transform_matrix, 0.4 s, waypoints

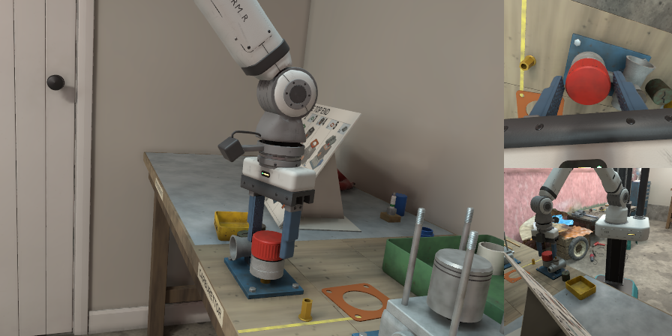R 580 -243 74, 0 0 -100, 7 100 0, 62. Camera 123 -641 307, 70 69 -20, 71 -69 10
matrix: -0.998 0.068 -0.002 0.580 0.068 0.998 -0.002 -0.243 0.002 -0.002 -1.000 0.074; gripper: 0.062

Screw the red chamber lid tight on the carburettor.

matrix: -0.657 -0.754 0.000 0.580 -0.754 0.657 -0.001 -0.243 0.001 -0.001 -1.000 0.075
